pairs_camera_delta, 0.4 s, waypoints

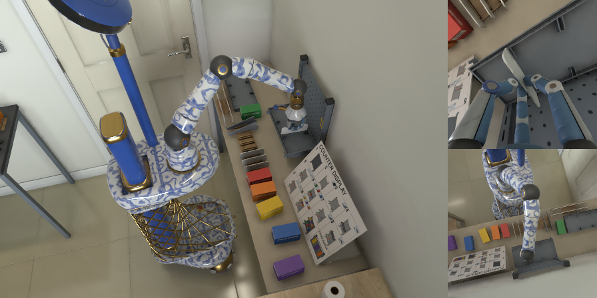R 329 -100 1597, 10 60 79, 74 -58 35, 0, tips 0 -7 145, 8 5 146, -5 2 145. Base. Camera 2217, -8 -61 -79

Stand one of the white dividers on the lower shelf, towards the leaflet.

position x=+9 y=+13 z=+16 rotation rx=+1.9 ry=-0.1 rz=-0.8 grip=+18 thumb thumb_x=+0 thumb_y=+18 thumb_z=-12 index index_x=-25 index_y=-15 index_z=-20 middle middle_x=+23 middle_y=-13 middle_z=-19 | base forward=+0 left=+0 turn_left=+0.0
